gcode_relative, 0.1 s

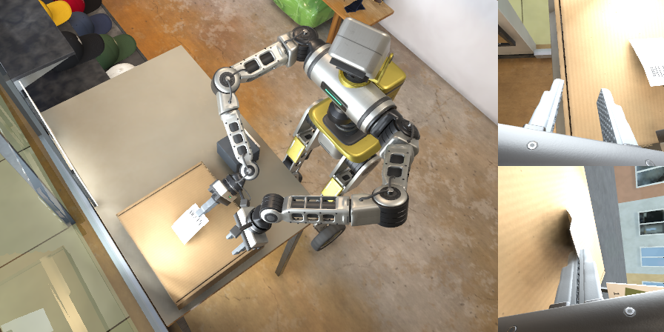R 618 3 128, 93 1 -37, 37 0 93, 0. L 604 166 203, 48 -13 -87, -27 -96 0, 39. Base. Camera 849 468 1403, -32 -35 -88, -80 59 5

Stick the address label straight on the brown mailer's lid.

T1 G91 G1 X-1.8 Y-0.6 Z-2.1 A0.3 B1.3 C0.1 S4.1
